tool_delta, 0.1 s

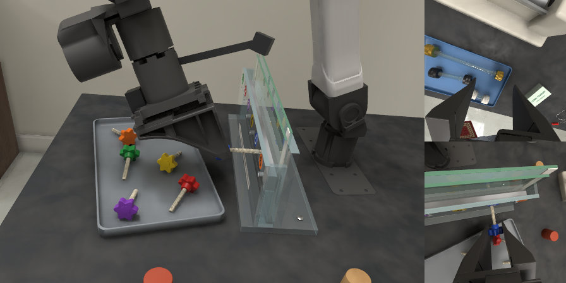R 40 280 432, 41 88 -23, 4 -26 -96, 26. L -29 249 -83, 6 100 0, 18 -1 -98, 75. Camera 357, 5 53 85, 100 -9 0

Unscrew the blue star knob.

R500499500459498483490 L500500500
